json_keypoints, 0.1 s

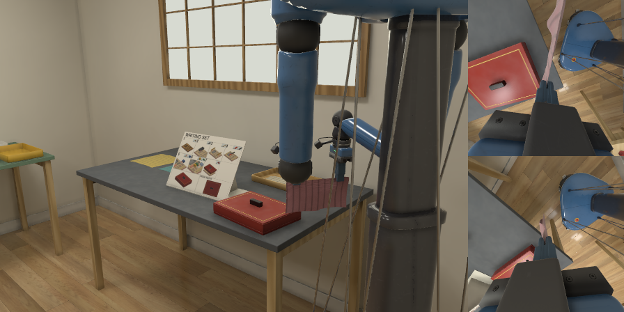R 399 -87 196, 0 0 -100, -100 0 0, 2. L 398 88 197, 0 -1 -100, -100 0 0, 2. Base. Camera -925 603 654, 95 -20 -25, -21 -98 -2
{"right": {"points": [398.8, -88.0, 316.4, 409.5, -87.5, 196.4, 387.6, -87.5, 196.4]}, "left": {"points": [398.5, 88.9, 316.9, 387.0, 88.0, 196.9, 408.9, 88.0, 196.8]}, "base": [0.0, 0.0, 0.000]}

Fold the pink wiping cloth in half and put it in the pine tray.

{"right": {"points": [399.6, -87.9, 316.0, 409.5, -87.5, 196.0, 389.2, -87.5, 196.1]}, "left": {"points": [399.4, 89.1, 316.5, 388.8, 88.4, 196.5, 408.8, 88.4, 196.4]}, "base": [25.1, -49.0, 0.123]}
